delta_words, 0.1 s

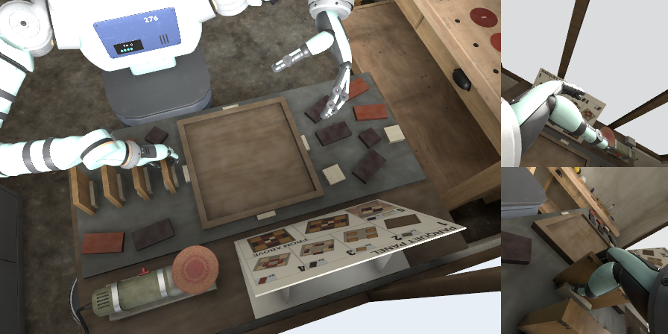R -204 795 367, 10 99 3, 95 -11 29, 17, tips 13 25 105, 20 55 105, 5 55 105. L 90 389 304, -66 43 -62, -75 -29 59, 81, tips 13 10 103, 20 -89 104, 5 -89 105. Base. Camera 861, 3 91 41, 100 -3 0

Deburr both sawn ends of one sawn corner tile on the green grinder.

R up 1 close 7t500504500i500496500m500496500 L right 0t500500500i499500500m500500500 B500500500
